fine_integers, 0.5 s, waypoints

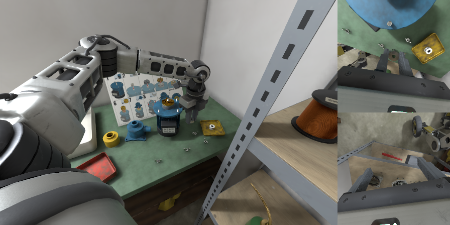R 13 -457 47, 0 0 -100, 0 100 0, 110. L 496 246 141, -1 0 -100, 96 -26 -1, 24. Base. Head 39 39. Camera 107 54 519, 60 49 -63, 63 -78 0
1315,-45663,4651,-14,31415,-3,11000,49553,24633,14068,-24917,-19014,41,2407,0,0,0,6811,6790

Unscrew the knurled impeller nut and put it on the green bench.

1318,-45666,4634,-13,31414,0,11000,49541,21874,2630,-29900,-9799,41,50,-17,0,0,6807,6789
